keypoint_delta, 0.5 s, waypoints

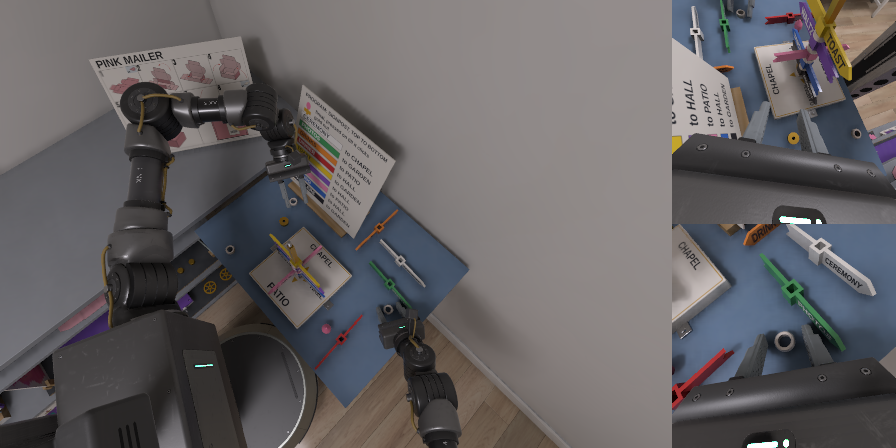R 170 944 125, -17 71 69, 97 0 24, 49. L -96 804 402, 20 71 -67, -96 -1 -29, 39. Base. Camera 961, 2 92 38, 100 -2 0

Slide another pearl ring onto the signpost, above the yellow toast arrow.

R501498500546501511451501488 L500500500 B500500500
